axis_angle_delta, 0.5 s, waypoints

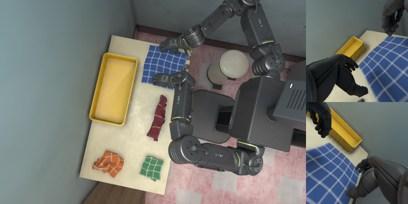R 510 -226 100, 0 1 -100, 100 9 0, 55, tips 13 5 104, 18 73 105, 3 73 105, -11 74 102, -23 76 91. L 504 -66 100, 0 0 -100, -100 2 0, 56, tips 12 -5 104, 17 -73 105, 3 -74 105, -10 -74 102, -24 -75 92. Base. Camera 500 127 995, 2 -7 -100, -96 -27 0

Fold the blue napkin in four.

right position: 0.0 0.2 0.0; rotation: -1.00 -0.03 0.01 0.1; gripper: 5.6; thumb: 0.0 0.0 0.0; index: 0.0 0.0 0.0; middle: 0.0 0.0 0.0; ring: 0.0 0.0 0.0; little: -0.1 -0.1 0.0
left position: 0.0 0.3 0.0; rotation: -0.13 0.10 -0.99 0.5; gripper: 5.6; thumb: 0.0 0.0 0.0; index: 0.0 0.0 0.0; middle: 0.0 0.0 0.0; ring: 0.0 0.0 0.0; little: 0.0 0.0 0.0
base: 0.1 -1.9 0.0
